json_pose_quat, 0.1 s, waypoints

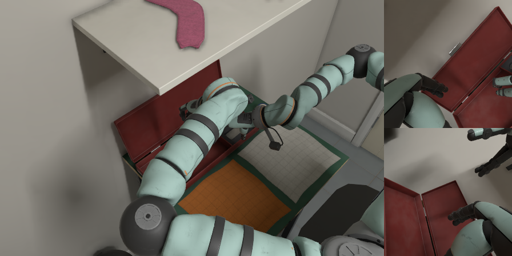R 496 18 179, 37 3 -93, 73 61 31, 81, tips 13 -10 103, 18 89 104, 3 90 105. L 508 122 285, 0 0 -100, -100 0 0, 81, tips 13 10 103, 18 -89 104, 3 -90 105. Base. Camera 110 470 919, 49 -40 -77, -67 -74 -4
{"right": {"position": [0.496, 0.018, 0.179], "rotation": [0.164, 0.429, 0.883, 0.096], "gripper": 0.081, "thumb": [0.013, -0.010, 0.103], "index": [0.018, 0.089, 0.104], "middle": [0.003, 0.090, 0.105]}, "left": {"position": [0.508, 0.122, 0.285], "rotation": [0.001, -0.707, 0.707, 0.002], "gripper": 0.081, "thumb": [0.013, 0.010, 0.103], "index": [0.018, -0.089, 0.104], "middle": [0.003, -0.090, 0.105]}, "base": [0.000, 0.000, 0.000]}

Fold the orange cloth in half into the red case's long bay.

{"right": {"position": [0.474, 0.017, 0.167], "rotation": [0.108, 0.498, 0.857, 0.074]}, "left": {"position": [0.508, 0.121, 0.286], "rotation": [0.000, -0.707, 0.707, 0.001]}}
